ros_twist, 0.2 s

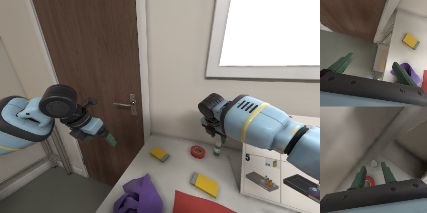R 725 -91 111, 39 -31 -87, -63 -77 -1, 42. L 493 370 150, 42 1 -91, 1 -100 0, 110. Base. Head 19 20. Camera 234 31 422, 89 31 -34, 33 -95 0

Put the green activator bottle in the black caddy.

right_twist: {linear: {x: 0.023, y: -0.019, z: -0.068}, angular: {x: 0.00, y: 0.00, z: 0.00}}
right_gripper: {position: 0.042}
left_twist: {linear: {x: 0.000, y: 0.000, z: 0.000}, angular: {x: 0.00, y: 0.00, z: 0.00}}
left_gripper: {position: 0.110}
cmd_vel: {linear: {x: 0.000, y: 0.000}, angular: {z: 0.00}}
head: {pan: 0.00, tilt: 0.00}
